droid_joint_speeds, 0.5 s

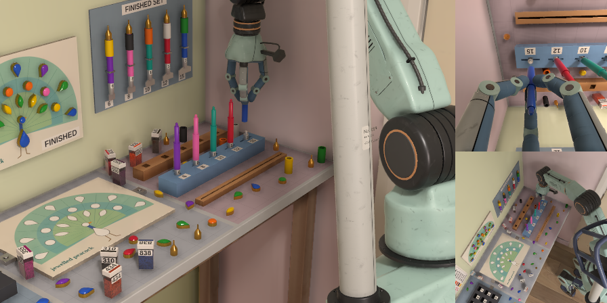R joints 8 30 77 1 63 -84, 554 -78 137, 0 0 -100, 25 97 0, 8, tips 0 -12 146, 11 5 146, -11 6 146. Torso joints 209. Camera -739 886 733, 74 -53 -41, -57 -82 2

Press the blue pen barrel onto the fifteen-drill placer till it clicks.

[0.01, 0.00, 0.06, 0.01, -0.06, -0.05, 1.00, 0.000, 0.000, 0.000, 0.000, 0.000, 0.000, 0.000, 0.000, 0.000, 0.000]
